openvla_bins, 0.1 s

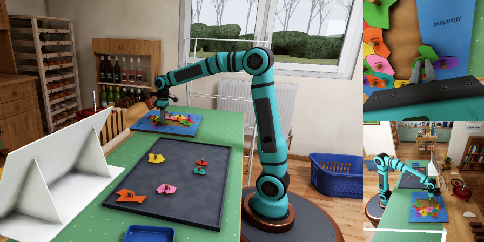R -115 -13 1460, -4 94 33, -20 32 -93, 10. Camera 527, 4 -94 -33

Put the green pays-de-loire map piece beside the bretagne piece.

128 130 129 128 128 128 1
